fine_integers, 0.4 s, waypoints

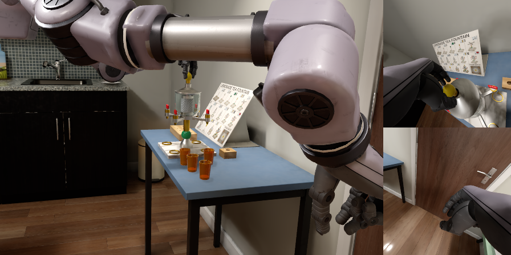R 467 -707 236, 3 26 -96, 100 2 4, 19, tips 14 30 125, 22 64 125, 5 63 125, -11 40 66, -27 38 60. L 630 401 335, -4 3 -100, -68 -73 0, 41, tips 15 -19 125, 23 -75 125, 5 -75 125, -11 -40 66, -27 -38 59. Base. Camera 160 -1033 440, 32 92 -21, 95 -32 3
46717,-70662,23641,-20691,-21202,-3220,1877,1443,2977,12456,2196,6386,12522,500,6324,12538,-1131,4017,6602,-2708,3779,5965,63042,40060,33501,-29090,11375,708,4141,1505,-1859,12470,2302,-7514,12550,500,-7487,12536,-1128,-3984,6611,-2708,-3778,5935,0,0,0

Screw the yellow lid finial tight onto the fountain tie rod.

46739,-70663,23633,-20696,-21206,-3209,1877,1443,2977,12456,2196,6386,12522,500,6324,12538,-1131,4017,6602,-2708,3779,5965,63028,40140,33416,-29418,11102,18,4123,1515,-1869,12471,2292,-7509,12552,500,-7540,12534,-1156,-4029,6566,-2714,-3786,5907,1,0,0
